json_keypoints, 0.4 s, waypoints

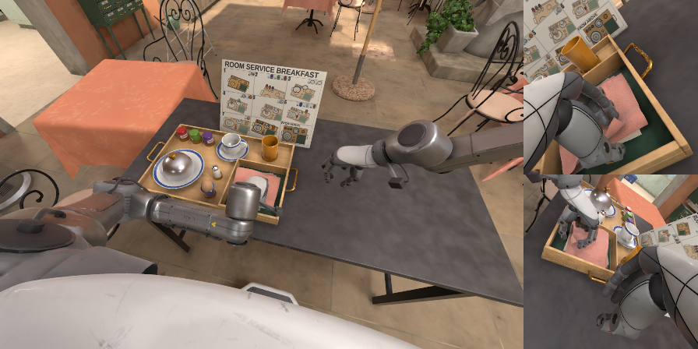R 506 -117 976, 0 0 -100, 31 95 0, 24, tips 15 31 135, 26 70 136, 7 71 135, -11 44 72. L 443 105 858, 1 0 -100, -100 -5 -1, 34, tips 14 -26 134, 26 -76 135, 7 -76 135, -11 -44 71. Base. Head 14 54. Camera 126 18 1478, 56 14 -81, 25 -97 0
{"right": {"points": [505.6, -116.5, 1096.5, 499.2, -137.7, 976.5, 512.9, -96.2, 976.4], "thumb": [15.2, 30.6, 134.6], "index": [25.9, 70.5, 135.5], "middle": [6.7, 70.6, 135.2], "ring": [-10.7, 43.8, 71.5]}, "left": {"points": [442.5, 104.6, 978.4, 416.4, 103.4, 858.3, 470.3, 106.1, 858.6], "thumb": [14.4, -25.6, 134.4], "index": [25.7, -75.8, 135.2], "middle": [6.7, -75.9, 135.3], "ring": [-10.6, -43.6, 71.3]}, "base": [0.0, 0.0, 0.000], "head": [0.251, 0.949]}

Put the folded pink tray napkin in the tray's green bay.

{"right": {"points": [505.5, -116.3, 1096.5, 499.1, -137.6, 976.5, 512.9, -95.9, 976.5], "thumb": [14.8, 30.8, 134.6], "index": [25.9, 70.3, 135.5], "middle": [6.7, 70.7, 135.8], "ring": [-10.7, 43.8, 71.6]}, "left": {"points": [441.2, 104.9, 976.7, 423.0, 104.1, 856.5, 461.1, 106.0, 856.8], "thumb": [16.3, -34.8, 134.4], "index": [25.7, -68.7, 135.2], "middle": [6.7, -67.1, 135.3], "ring": [-10.6, -43.6, 71.4]}, "base": [0.0, 0.1, 0.000]}
